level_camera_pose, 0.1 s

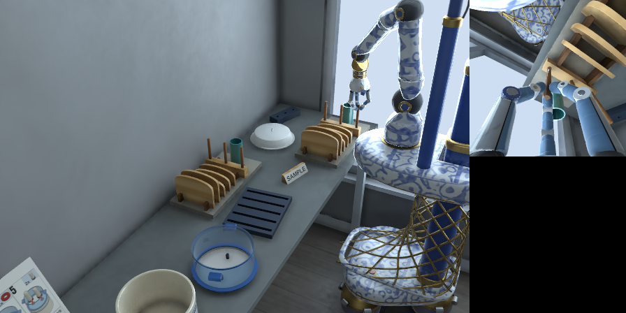R 506 961 1888, 6 100 2, -85 4 53, 8, tips 0 -12 146, 10 6 146, -11 6 146. Base. Camera 1133, -3 54 84, 100 5 0
R626740722506600502415504553008t500500500i500500500m500500500 B500500500

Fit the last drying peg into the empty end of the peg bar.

R626743722506600502415504553000t500506497i494496496m506497496
